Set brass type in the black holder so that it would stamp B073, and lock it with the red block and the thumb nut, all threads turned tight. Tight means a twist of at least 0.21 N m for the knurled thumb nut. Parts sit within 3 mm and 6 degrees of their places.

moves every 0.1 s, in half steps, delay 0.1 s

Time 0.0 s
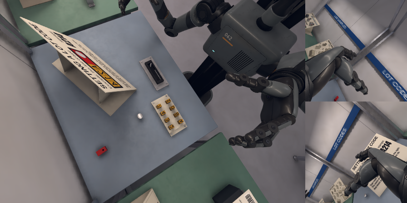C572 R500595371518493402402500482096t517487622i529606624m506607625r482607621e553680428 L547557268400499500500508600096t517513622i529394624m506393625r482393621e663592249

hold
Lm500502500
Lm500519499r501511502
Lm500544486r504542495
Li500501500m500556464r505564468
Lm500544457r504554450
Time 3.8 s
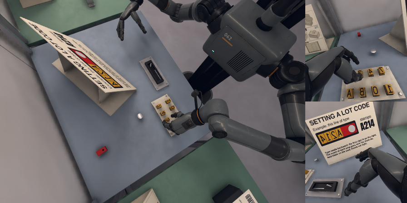C572 R492647382531568434405515471096t517487622i529606623m506607625r482607621e561671448 L538661277477593530571495571017t517477624i526430625m506456575r487460567e649618244

L502502501500500500500
hold
hold
L501508498
L503522499
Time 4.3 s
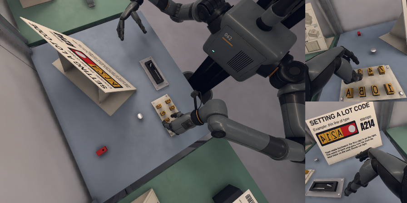C572 R492647382531568434405515471096t517487622i529606623m506607625r482607621e561671448 L538661277477593530571495571017t517477624i526430625m506456575r487460567e649618244

L503532499
L502532501
L502522501
hold
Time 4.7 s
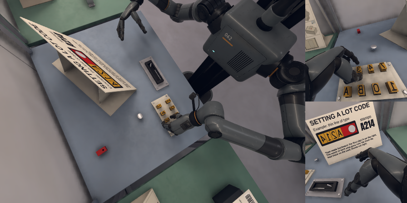C572 R492647382531568434405515471096t517487622i529606623m506607625r482607621e561671448 L539668277477592530571495571017t517477624i526430625m506456575r487460567e650621245

hold
L500500500t500499500
Lt500493500i500505500
L500502500t500488500i499511500
L500504500t500489500i499511500
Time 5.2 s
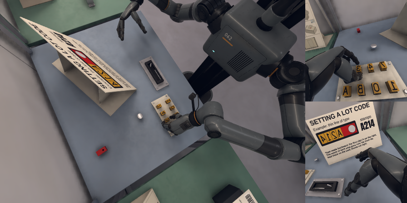C572 R492647382531568434405515471096t517487622i529606623m506607625r482607621e561671448 L539668277477592530571495571013t517474624i525432625m506456575r487460567e650621245

Lt500499499i500501499
Lt501494497i500506497m500500498r500500498
Lt502488495i499512495m500500497r500500497
L500492500t502485495i499515495
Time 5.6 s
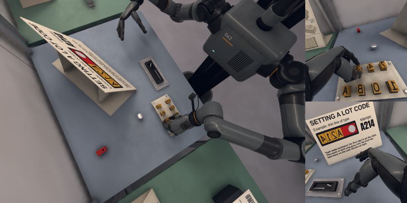C572 R492647382531568434405515471096t517487622i529606623m506607625r482607621e561671448 L539669277477592530571495571007t517470623i525436624m506456574r487460566e650621245

L500478500t502486496m500500497r500500497
L499454502m500500497r500500497
L498438510i499513496m500500497
L493446543m500500497r500500497
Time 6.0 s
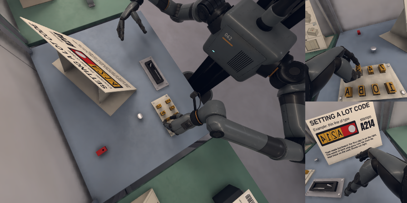C572 R492647382531568434405515471096t517487622i529606623m506607625r482607621e561671448 L538660278477593530570495571006t516469623i525437624m506456570r487460562e649618244

L485466577
L480482597m500500497r500500497
L480492603
L481496604m500500497r500499498
